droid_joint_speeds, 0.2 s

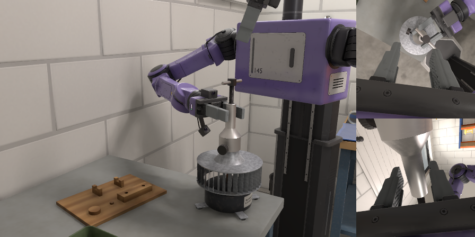R joints 54 43 102 115 141 15 93, 425 90 249, 12 99 -4, -99 12 0, 42. L joints 105 48 114 112 66 123 -25, 430 121 438, 20 -26 -94, -79 -61 0, 47. Torso joints 752. Camera 1036 624 440, -61 -75 -24, -77 63 0

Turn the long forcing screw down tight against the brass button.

[0.02, 0.02, -0.01, 0.02, 0.00, -0.02, 0.02, 0.27, 0.00, 0.00, 0.00, 0.01, 0.00, 0.00, 0.01, 0.50, 0.000]
